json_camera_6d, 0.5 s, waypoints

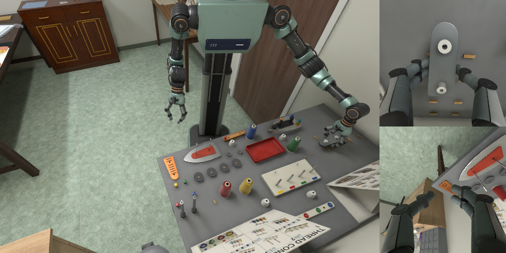R -77 -40 1027, -10 89 44, 94 23 -27, 32, tips 0 -25 145, 12 24 147, -12 24 147. L 809 80 1101, 0 65 76, -37 -71 61, 42, tips 0 30 145, 12 -29 146, -12 -31 147. Base. Camera 942, 0 -65 -76
{"right": {"position": [-0.077, -0.040, 1.027], "rotation": [0.340, -0.385, 0.858, 0.935, 0.234, -0.266], "gripper": 0.032, "thumb": [0.000, -0.025, 0.145], "index": [0.012, 0.024, 0.147], "middle": [-0.012, 0.024, 0.147]}, "left": {"position": [0.809, 0.080, 1.101], "rotation": [-0.931, 0.280, -0.235, -0.366, -0.706, 0.607], "gripper": 0.042, "thumb": [0.000, 0.030, 0.145], "index": [0.012, -0.029, 0.146], "middle": [-0.012, -0.031, 0.147]}, "base": [0.000, 0.000, 0.000]}

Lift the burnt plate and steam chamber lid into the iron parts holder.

{"right": {"position": [-0.078, -0.041, 1.027], "rotation": [0.341, -0.386, 0.857, 0.935, 0.233, -0.267], "gripper": 0.032, "thumb": [0.000, -0.026, 0.145], "index": [0.012, 0.024, 0.147], "middle": [-0.012, 0.024, 0.147]}, "left": {"position": [0.810, 0.067, 1.117], "rotation": [-0.931, 0.280, -0.235, -0.366, -0.706, 0.607], "gripper": 0.028, "thumb": [0.000, -0.001, 0.132], "index": [0.012, -0.005, 0.139], "middle": [-0.012, -0.003, 0.138]}, "base": [0.000, 0.000, 0.000]}
